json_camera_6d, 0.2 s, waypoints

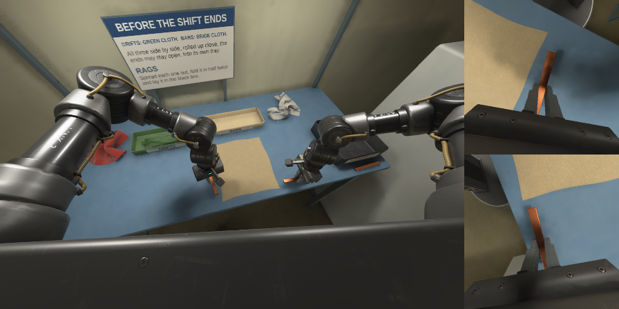R 294 104 682, 0 54 84, -20 -83 53, 13. L -91 109 678, 0 54 84, -92 33 -21, 13. Base. Head -3 57. Camera 669, 0 -54 -84
{"right": {"position": [0.294, 0.104, 0.682], "rotation": [-0.980, 0.166, -0.107, -0.198, -0.826, 0.528], "gripper": 0.013}, "left": {"position": [-0.091, 0.109, 0.678], "rotation": [0.394, 0.774, -0.495, -0.919, 0.332, -0.212], "gripper": 0.013}, "base": [0.000, 0.000, 0.000], "head": [-0.051, 1.001]}

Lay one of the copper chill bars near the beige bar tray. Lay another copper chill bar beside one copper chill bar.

{"right": {"position": [0.293, 0.091, 0.684], "rotation": [-0.978, 0.173, -0.112, -0.206, -0.824, 0.527], "gripper": 0.007}, "left": {"position": [-0.078, 0.097, 0.680], "rotation": [0.526, 0.717, -0.458, -0.851, 0.443, -0.283], "gripper": 0.007}, "base": [0.000, 0.000, 0.000], "head": [-0.052, 1.001]}
